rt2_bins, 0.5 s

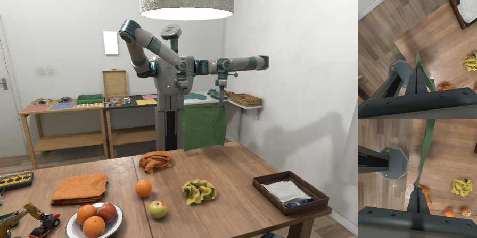R 438 -62 349, 0 0 -100, 100 1 0, 2. L 439 215 346, 0 -2 -100, 92 -40 1, 1. Base. Camera 1722 -469 712, -91 28 -32, 29 96 0

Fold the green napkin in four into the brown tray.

0 118 129 126 128 132 128 255 117 127 127 129 133 128 255 128 128 128
